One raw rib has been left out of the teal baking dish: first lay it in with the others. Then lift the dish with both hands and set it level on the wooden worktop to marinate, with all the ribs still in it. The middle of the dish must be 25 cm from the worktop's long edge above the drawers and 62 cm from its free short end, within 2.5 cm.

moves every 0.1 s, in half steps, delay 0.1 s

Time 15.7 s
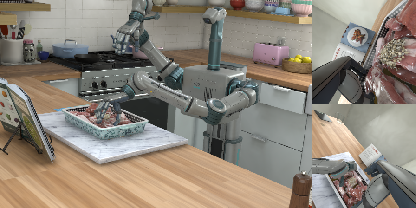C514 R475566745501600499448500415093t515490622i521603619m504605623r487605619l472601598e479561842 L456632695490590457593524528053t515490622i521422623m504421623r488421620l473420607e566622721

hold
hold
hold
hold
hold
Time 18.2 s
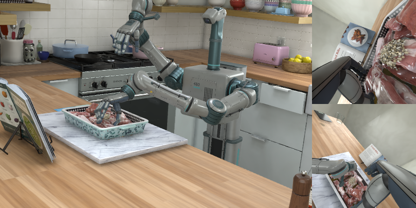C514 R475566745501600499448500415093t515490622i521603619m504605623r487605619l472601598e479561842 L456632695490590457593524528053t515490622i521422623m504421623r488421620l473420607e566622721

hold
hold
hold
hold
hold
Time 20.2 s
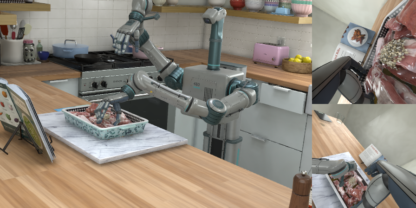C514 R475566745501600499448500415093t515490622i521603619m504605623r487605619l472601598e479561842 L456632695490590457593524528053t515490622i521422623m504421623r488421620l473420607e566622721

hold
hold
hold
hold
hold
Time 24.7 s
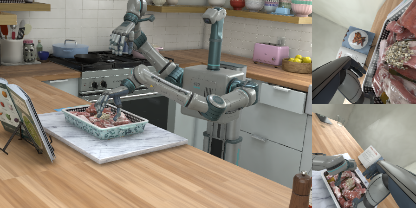C514 R467568744499600494452494413058t515510622i521584623m504583623r488585620l472590604e476565845 L456623694491586450596521518050t515487622i521422623m504421623r488421620l473420607e566616720

R453514501489490506500t500505500i500489500m500490500r500489500l500493502 L517474483473530479500
R452518503487490504500t500505500m500495500r500495500l500494502 L518484479470534476500
R452520503487490504500t500506500m500497500r500496500l500492502 L520494477466536474500
R453522504487490504500t500507500l500492502 L523496477466536474500
R458524506487488504500t501505498i500494499m500496499 L523498477466536474500
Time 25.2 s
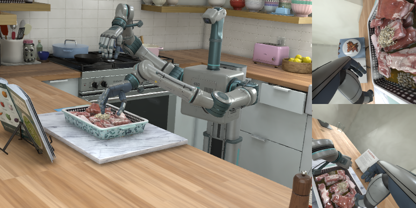C514 R454573744496598482461482410040t515519622i521573623m504574623r488575620l472579607e470574850 L462619688490571430599498484047t515484622i521422623m504421623r488421620l473420607e571612716

R459526507487488504500t500500499i499500500m500499500e480544523 L521496479465538476500
R458530508487488504500t500506499i500497500m500498500e480546523 L521494479463538474500
R459534510486488506500t501518496i500492499m500496499 L518496479463538474500
R460534511486488506500t500504500i500499500m500499500 L518496479465538476500
R462534510486488506500t500495501i500504500m500502500 L520496480465538476500
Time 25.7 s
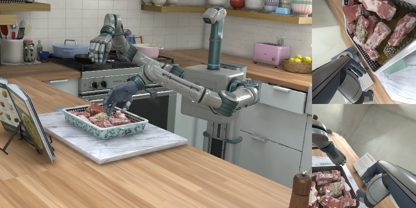C514 R444580746494595470472470409023t516531620i521566622m504570622r488574620l472576608e466584856 L466617683478550417586470459047t515484622i521422623m504421623r488421620l473420607e577610713

R460534508486488506500 L520494480463540477500
R462536510487488504500 L517498483465540479500
R462536513487488504500 L517498483465540479500
R465536513486486506500i500501500 L516498484463538480500
R466538514486486506500 L517498486462540479500
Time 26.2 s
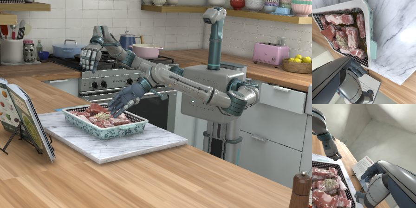C514 R433590748494590456486456412036t515522622i521573623m504573623r488574620l472576608e464595864 L470615677451526417555435447047t515484622i521422623m504421623r488421620l473420607e586608708

R470538518486488506500 L517498486463540480500
R473540518486488506500 L517498486462540482500
R477540520487488504500 L516500487462540482500
R477542523487488504500 L514502489463540483500
R479544524487486504500 L514502492462540484500
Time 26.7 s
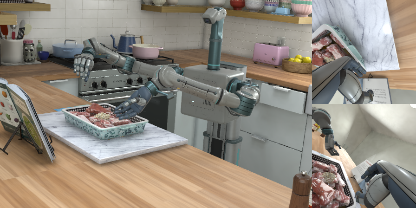C514 R426600753495583444498444417037t515522622i521573623m504573623r488574620l472576608e465603871 L474615675425510434523411460047t515484622i521422623m504421623r488421620l473420607e595607706

R480544525487486504500 L514502492462540484500
R480542525487488504500 L516504493462540484500e528506494
R480542525486488506500 L516504493460540486500e523508494
R483542523487488507500 L514506494462542487500
R483542520489488506500 L514506497460542489500
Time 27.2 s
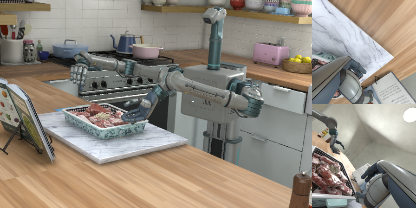C514 R421612760499575434509435425037t515522622i521573623m504573623r488574620l472576608e467608875 L477616674406503465500400490047t515484622i521422623m504421623r488421620l473420607e602608704

R486540517487490504500 L514508497460542489500
R491538514487490504500 L516512499460540489500
R497536511490492504500 L517514500460540491500
R503536506493492504500 L517516503459542493500
R506534503492492503500 L516518504459542493500
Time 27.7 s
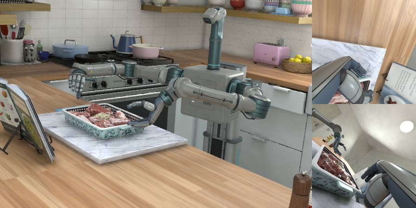C514 R419622763502568427518428433037t515522622i521573623m504573623r488574620l472576608e468610876 L481619676400506502495404529047t515484622i521422623m504421623r488421620l473420607e609609703

R508532500493492501500 L514524506459540493500
R508530500494494503500 L513528510460540494500
R508526500494494503500 L511528514463538494500
R508522500496496501500 L508524514467532496500
R507518499496496501500 L506522514473524499500
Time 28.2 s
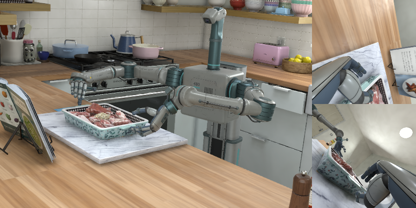C514 R421629763505564424523425438037t515522622i521573623m504573623r488574620l472576608e467611876 L485625679406516530505419558047t515484622i521422623m504421623r488421620l473420607e613611703

R504512499 L503518511482518499500
R501508499 L503512506487512499500
hold
R500502500
L500500500
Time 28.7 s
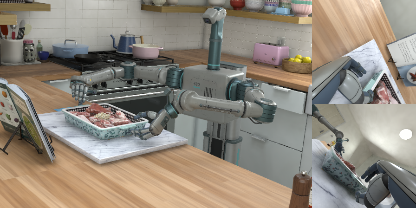C514 R422631762505563423524424440037t515522622i521573623m504573623r488574620l472576608e467612875 L485629681411521539512427567047t515484622i521422623m504421623r488421620l473420607e615613703

hold
hold
hold
hold
hold
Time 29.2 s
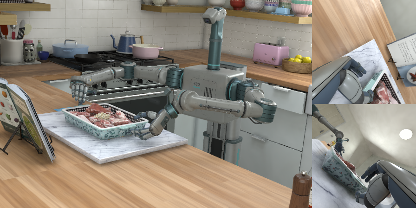C514 R422631763505563423524424439037t515522622i521573623m504573623r488574620l472576608e467612875 L485629681410521539512427567047t515484622i521422623m504421623r488421620l473420607e615613703

Lt500502500i500501500m500501500r500501500l500501500
Lt500505500i500511500m499509501r499511500l499513501
Lm499508502r499515498l499516501
Lm499508501r499516497l500516500
Lm500510500r501516496l502515498
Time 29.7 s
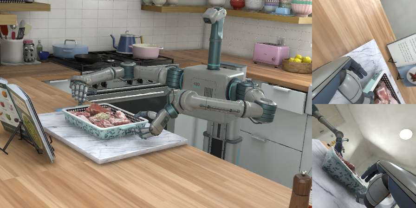C514 R422631763505563423524424439037t515522622i521573623m504573623r488574620l472576608e467612875 L485629681410521539512427567043t515488622i521432623m503429625r487435618l472435608e615613703

Lm501512498r501513496l504514497
Lm501512498r502512496l505513496
Lm501512497r502512496l505513495
Lr501510496l505512494
Ll505512493
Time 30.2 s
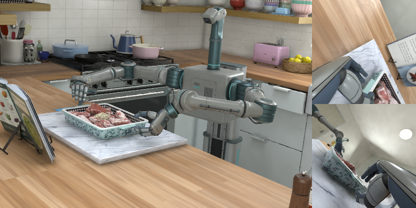C514 R421631763505563423524424439037t515522622i521573623m504573623r488574620l472576608e467612875 L485629681410521539512427567034t515489622i521433623m504447621r489454612l478455602e615613703

Ll504509494
Ll502506495
Ll501504496
Ll501503496
Ll501502496
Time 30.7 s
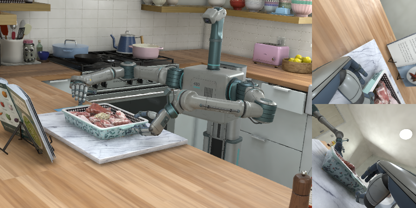C514 R421631763505563423524424439037t515522622i521573623m504573623r488574620l472576608e467612875 L485629681410521539512427567033t515489622i521433623m505448621r489457611l482465594e615613703

Ll501502496
Ll501502496
Ll501502496
Ll501502496
Ll501502496
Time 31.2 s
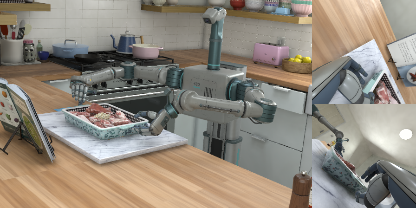C514 R421631763505563423524424439037t515522622i521573623m504573623r488574620l472576608e467612875 L485629681410521539512427567033t515489622i521433623m505448621r489457611l484469587e615613703

Ll500502496
Ll500501496
Ll500501496
Ll500501496
Ll500501496
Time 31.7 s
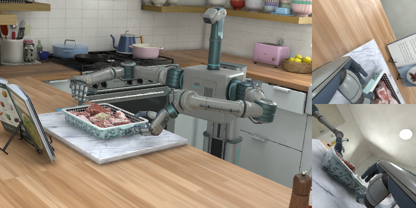C514 R422631763505563423524424439037t515522622i521573623m504573623r488574620l472576608e467612875 L485629681410521539512427567033t515489622i521433623m505448621r489457611l484471581e615613703

Ll500501496
Ll500500496
Ll500500496
Ll500500496
Ll500500495
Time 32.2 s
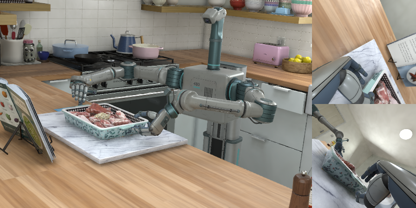C514 R421631763505563423524424439037t515522622i521573623m504573623r488574620l472576608e467612875 L485629681410521539512427567033t515489622i521433623m505448621r489457611l484472575e615613703

Ll500500495
Ll500500495
R501500499 L499502501l500500495
R501500496500502500500 L499506501l500499495
R500502492500504500500 L494512503l500499496
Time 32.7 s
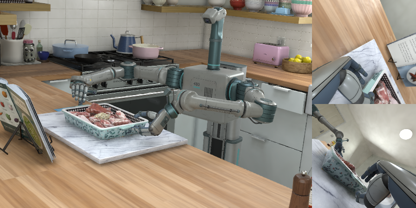C514 R422631762505563423524424439037t515522622i521573623m504573623r488574620l472576608e467612876 L485630682410521539512427567033t515489622i521433623m505448621r489457611l484472567e615613703

R501502487500506500500 L492518503
R503502483500508500500 L489522506
R503502480500508500500 L487520507
R506500480 L484516510
R507500482 L482512513
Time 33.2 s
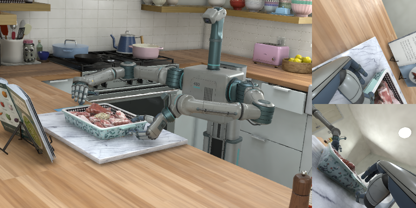C514 R422632758501563423520424438037t515522622i521573623m504573623r488574620l472576608e467612875 L482634683410521539512427567033t515489622i521433623m505448621r489457611l484471565e612615703

R506500483 L482506513
R506500483 L482502513
R507500484 L483500514
R507500487 L484500513
R504500490 L487500510
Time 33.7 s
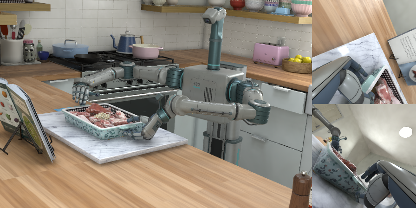C514 R424632754501563423520424438037t515522622i521573623m504573623r488574620l472576608e466611873 L478635687410521539512427567033t515489622i521433623m505448621r489457611l484471565e609615703

R501500493 L491500506
R501500496
L499500501
hold
hold
